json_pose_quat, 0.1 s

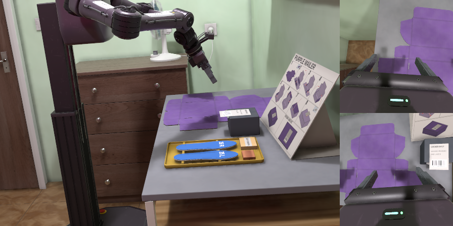R 562 -138 191, 47 13 -87, 10 -99 -9, 110. L 563 225 146, 50 0 -87, 0 -100 0, 110. Base. Camera 520 -1882 567, -8 95 -29, 99 5 -9
{"right": {"position": [0.562, -0.138, 0.191], "rotation": [0.058, -0.967, -0.039, -0.245], "gripper": 0.110}, "left": {"position": [0.563, 0.225, 0.146], "rotation": [0.001, -0.966, 0.001, -0.257], "gripper": 0.110}, "base": [0.000, 0.000, 0.000]}

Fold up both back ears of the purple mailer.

{"right": {"position": [0.565, -0.159, 0.168], "rotation": [0.031, -0.966, -0.019, -0.256]}}
